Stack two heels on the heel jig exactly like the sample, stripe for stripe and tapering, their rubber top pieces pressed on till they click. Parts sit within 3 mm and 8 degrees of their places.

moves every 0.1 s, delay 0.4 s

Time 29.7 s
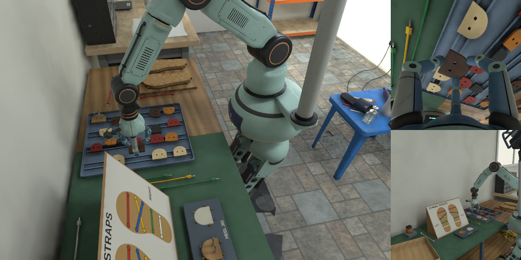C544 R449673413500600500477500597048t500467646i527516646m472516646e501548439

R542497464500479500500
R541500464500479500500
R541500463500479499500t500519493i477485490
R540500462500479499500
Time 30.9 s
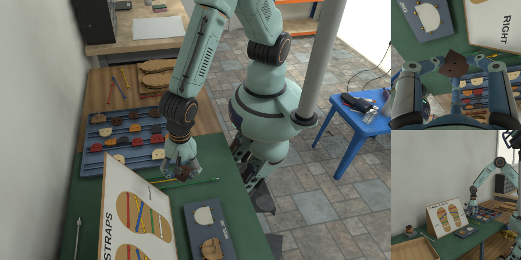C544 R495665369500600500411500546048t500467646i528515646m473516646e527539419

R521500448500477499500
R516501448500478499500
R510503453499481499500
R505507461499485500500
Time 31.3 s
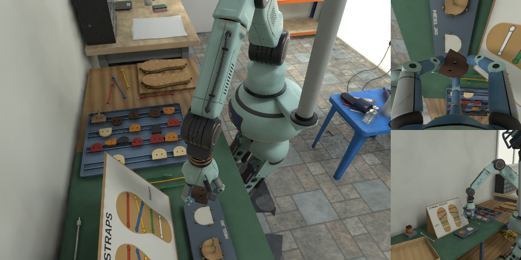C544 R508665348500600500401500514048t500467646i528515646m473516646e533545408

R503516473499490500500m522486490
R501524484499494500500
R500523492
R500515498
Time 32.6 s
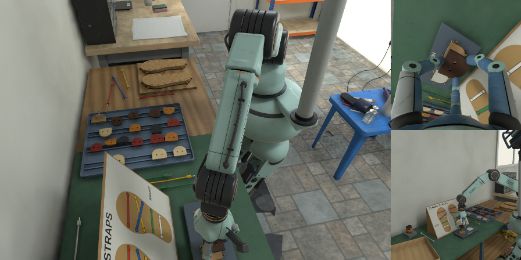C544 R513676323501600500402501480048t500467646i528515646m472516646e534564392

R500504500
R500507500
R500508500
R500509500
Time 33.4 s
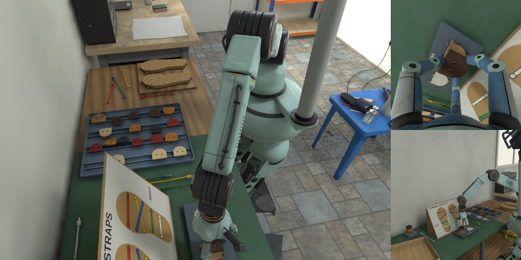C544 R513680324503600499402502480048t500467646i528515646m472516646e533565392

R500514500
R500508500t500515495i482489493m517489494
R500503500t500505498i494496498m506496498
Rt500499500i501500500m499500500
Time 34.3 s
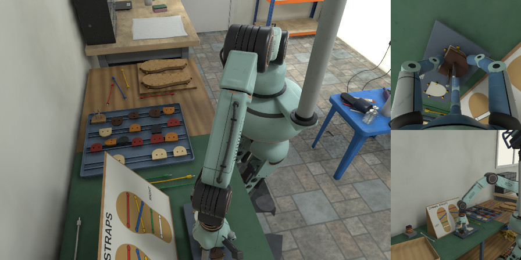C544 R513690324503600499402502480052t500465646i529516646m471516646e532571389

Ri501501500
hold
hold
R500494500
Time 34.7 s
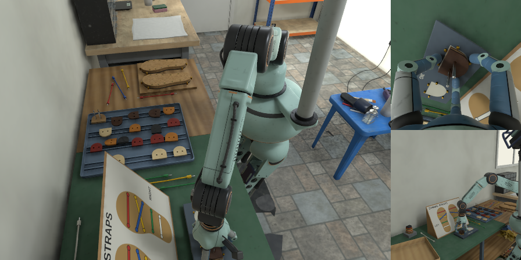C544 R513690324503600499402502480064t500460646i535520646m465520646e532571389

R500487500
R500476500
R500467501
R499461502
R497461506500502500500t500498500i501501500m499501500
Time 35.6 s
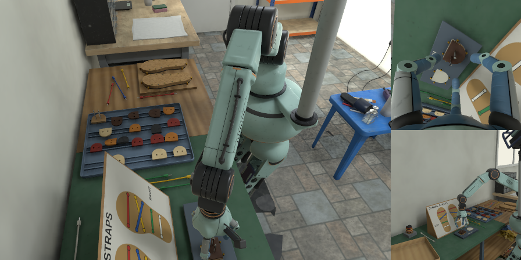C544 R512672326502600498402502482065t500459646i535520646m465521646e534559395

R479498550501518500500
R478499549502518500500
R477500549502518500500
R476501548501517500500
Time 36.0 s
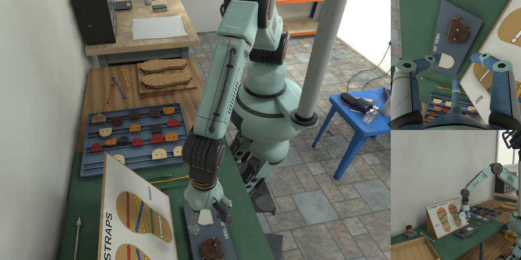C544 R505666342502600498400502501067t500458646i536521646m464521646e531548405

R474500548501518500500
R473500547501518500500
R471500546501519501500
R469500544501519501500
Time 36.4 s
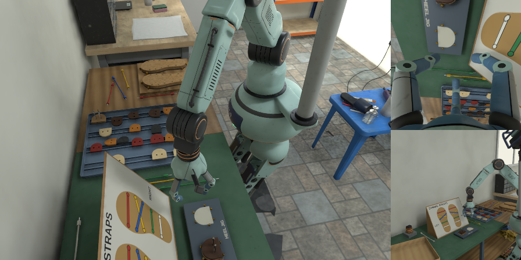C544 R494666365502600499405502531067t500458646i536521646m464521646e526541417

R467500542502519500500
R464500540501520500500
R461500537501520501500
R458500534501520501500
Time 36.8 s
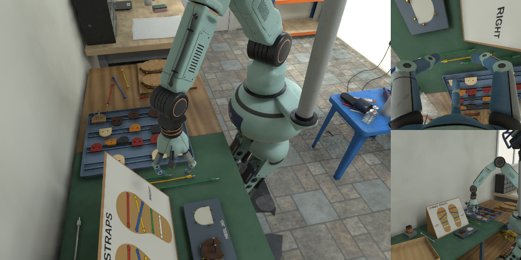C544 R483665383501600499415502553067t500458646i536521646m464521646e521538427

R456500530501520500500
R453500526501520500500
R451500521501520501500
R450501516501519501500
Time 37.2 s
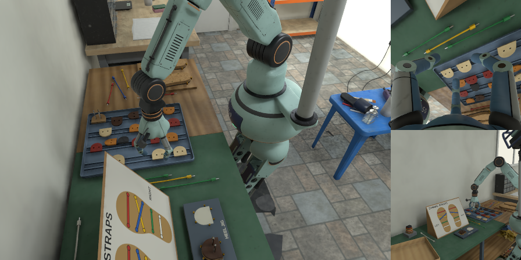C544 R466665399501600499435501576067t500458646i536521646m464521646e514539435

R452502510500517501500
R455505506500515501500
R464516503500511501500
R475527501500508501500
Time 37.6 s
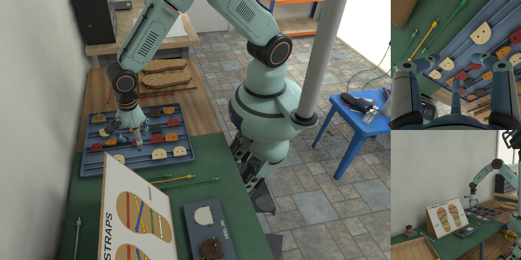C544 R445665409501600500460500592068t500458646i536521646m464521646e503546439

R486532500500505501500
R493532500
R498525500
R500516500
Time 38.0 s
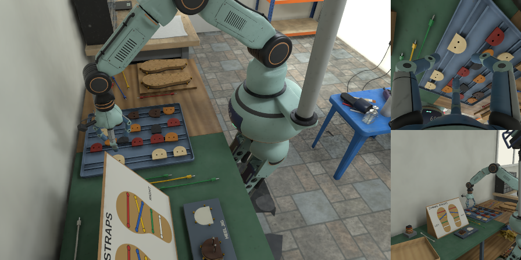C544 R429672410501600500478500597068t500458646i536521646m464521646e494558438

R500507500
R500502500500500500500
R500500500
hold
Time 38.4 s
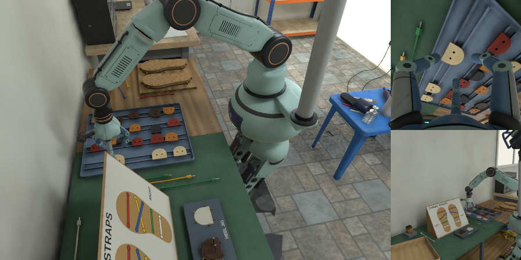C544 R427683410500600500479500598068t500458646i536521646m464521646e490565437

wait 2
R501505500
R502512500500501500500
R502519500
R501521500
R501518500
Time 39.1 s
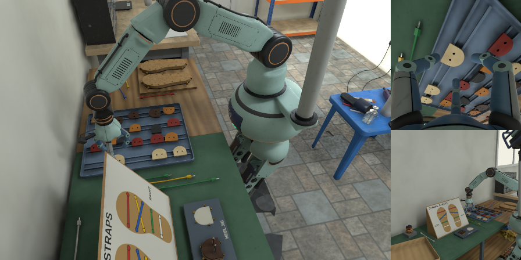C544 R427683410500600500479500598068t500458646i536521646m464521646e489566437

R500512500
hold
R500502500
Rt500505500i496498500m504497500
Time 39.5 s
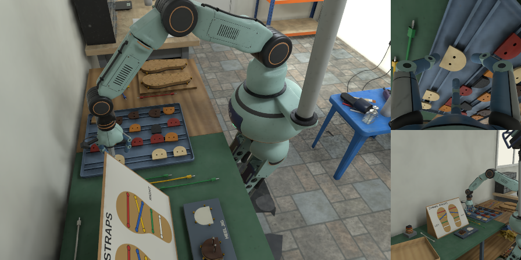C544 R428692410500600500480500598068t500458646i536521646m464521646e487570436

hold
Ri496497500
Rt500504500i496497500m504498500
Rt500504500i496497500
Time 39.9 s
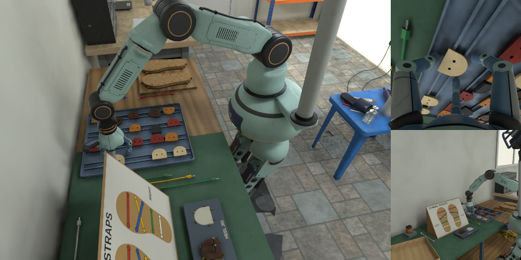C544 R428694410500600500480500598067t500458646i536521646m464521646e487572436

Rt500504500i496498500m504498500
Rt500504500i496498500m503498500
Rt500499500i501500500m503498500
Ri501500500m500500501
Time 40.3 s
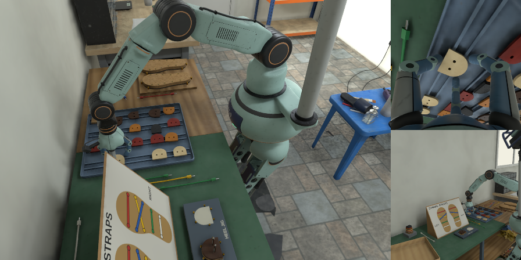C544 R428694410500600500480500598054t500465646i530517646m469518646e487572436

Rt500508498i490494497m508495498
Rt500516495i480489492m517490493
Rt500521493i474485488m524486488
Ri476485489
hold
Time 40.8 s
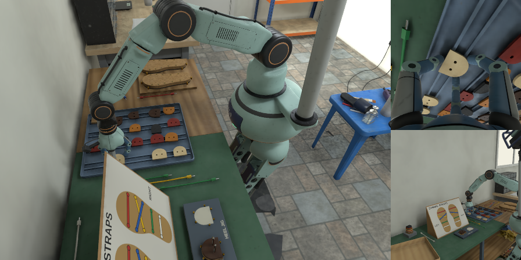C544 R428694410500600500480500598052t500465646i530517647m472516647e487572436

hold
R500495501
R500488501
R500479500
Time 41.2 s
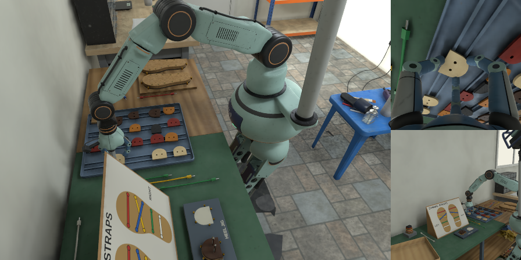C544 R428694410500600500480500598047t500468646i527516646m473515646e487572436

R501472499
R502461499
R506455498500498499500
R515458493500494499500
R525468488500491500500
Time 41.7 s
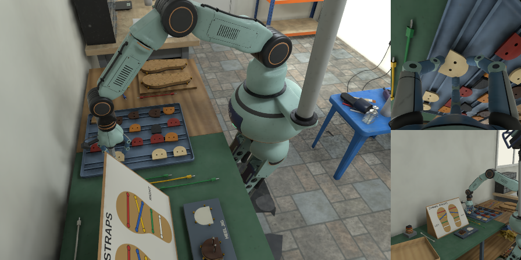C544 R428687411500600500480500598047t500468646i527516646m473515646e489566437

R537480483501487500500
R545490480501484499500
R550497477500482499500
R550500477500482499500
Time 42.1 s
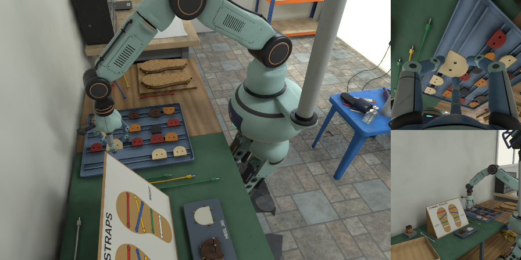C544 R434668408500600499473501596047t500468646i527516646m473515646e498553438

R549500476500482500500
R548500475500482500500
R548500474500481499500
R547500472500481499500
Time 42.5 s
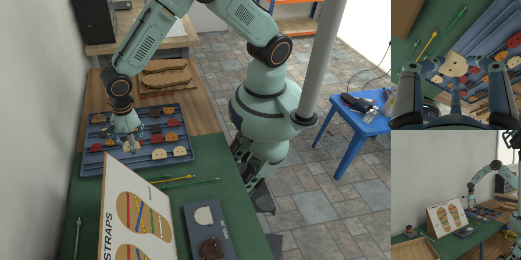C544 R455666398500600500449500586047t500468646i527516646m473515646e509543434

R546500469499481499500
R545500467499480499500
R543500465500480499500
R541500463500479500500
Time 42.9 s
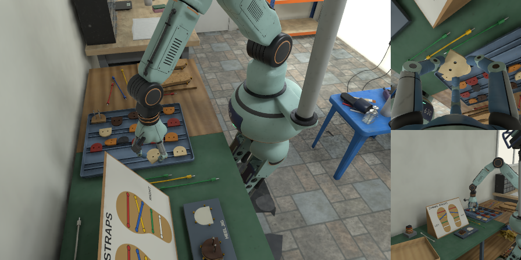C544 R473666389500600500429499571047t500468646i527516646m473515646e518538428

R537500461500479499500t500520493m523488490
R533500458499480499500
R529500454499480499500
R526500451499479500500
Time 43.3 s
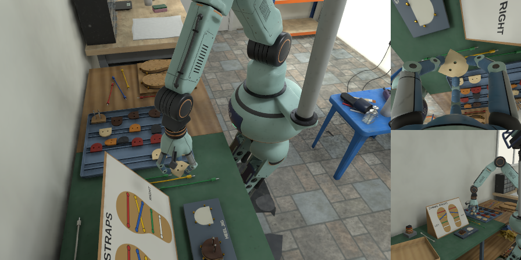C544 R493665374500600500412499547047t500468646i527516646m473515646e527538421

R521500449499479500500
R515500448499480500500
R509502448500482500500
R505505452500484500500
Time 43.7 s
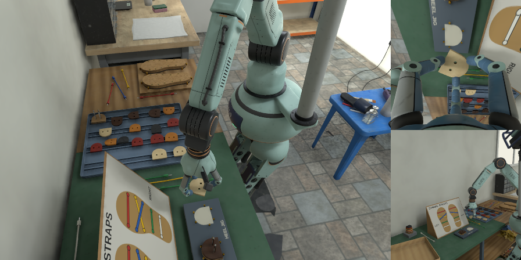C544 R507665355500600500401500517047t500468646i527516646m474516646e533542411

R502513464499488499500
R501519478499493500500
R500519490499497500500
R500514497
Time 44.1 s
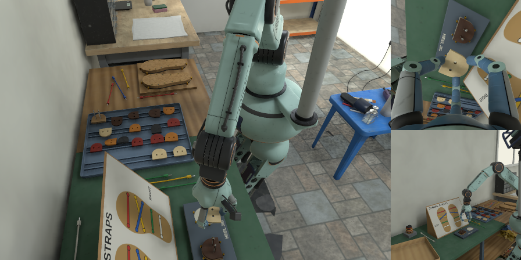C544 R512666333500600501401500488047t500468646i527516646m474516646e535554398

R500507500
R500503500
hold
hold
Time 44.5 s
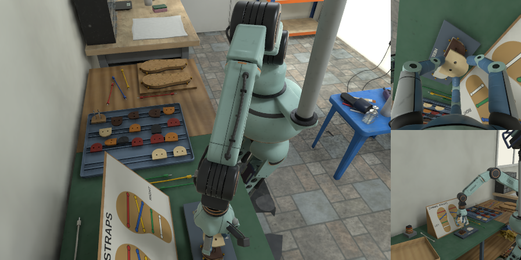C544 R513674324500600500402500479047t500468646i527516646m474516646e535561393

hold
R500504501499501499500
R500509501
R499510501
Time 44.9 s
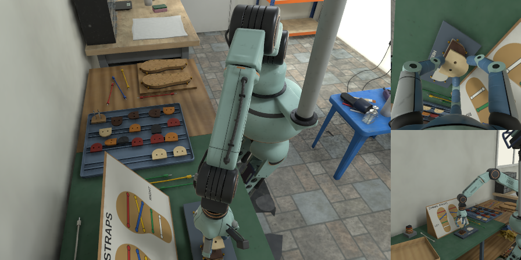C544 R513675324500600500402500479047t500468646i527516646m474516646e535562393

R500508500
R500507500
R500508500m522486490
R500511500
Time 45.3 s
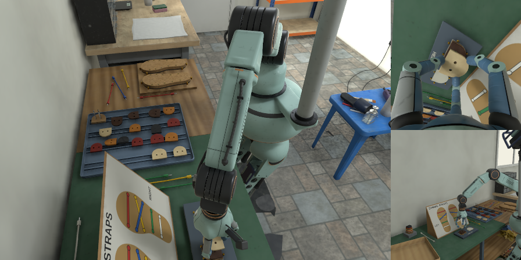C544 R513677325501600499402501480047t500468646i527516646m474516646e534563392

R500513500
R500515500
R500516500
R500513500
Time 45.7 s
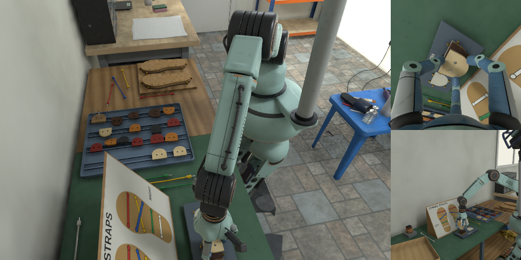C544 R513682325501600499402501480047t500468646i527516646m473516646e534565391

R499508500t500515494i482489492m517490493
Rt500505498i494496498m506496498
R500501500t500499500i501500500m499500500
Rt500497500i503502500m497502500
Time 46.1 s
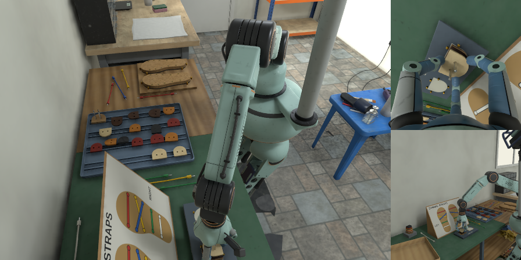C544 R513687325501600499402501480047t500468646i527516646m473516646e533569389

Rt500496500i504502500m496503500
Rt500494500i506503500m494504500
Rt500496500i504502500
Rm497501500
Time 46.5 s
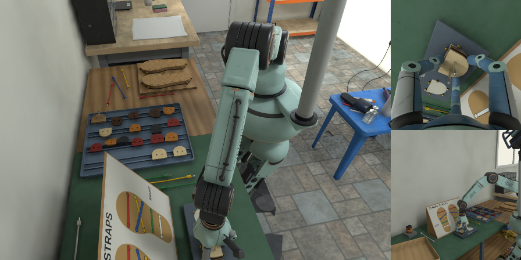C544 R513688325501600499402501480051t500465646i529517646m471516646e533570389

hold
hold
R500494500
R500487500
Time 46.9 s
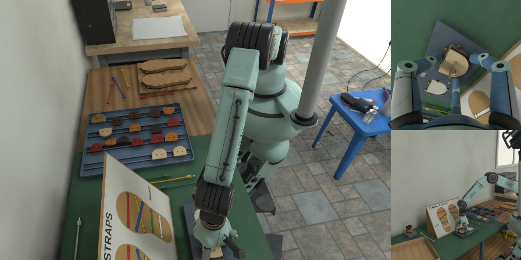C544 R513688325501600499402501480063t500460646i534520646m466520646e533570389

R500476500
R500467501500501499500
R499465504500502499500
R496468509500503500500t500497500i503502500m497502500
R491475520501508500500
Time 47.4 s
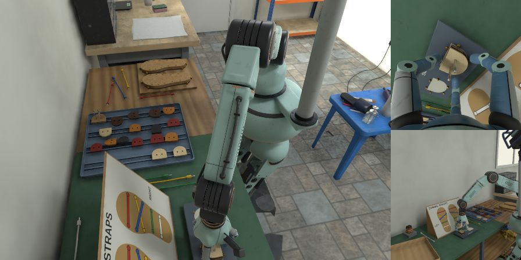C544 R513684325501600499402501480063t500460646i534520646m466520646e533566391

R486483533501513500500
R482491542501516500500
R479496547501518500500
R478499550501520500500
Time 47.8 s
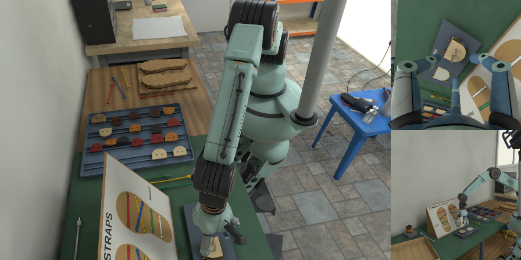C544 R512670327501600498401501484066t500459646i535520646m465520646e534556397

R479500549501520500500
R479500550501520500500
R478500550501519500500
R479500549501519500500
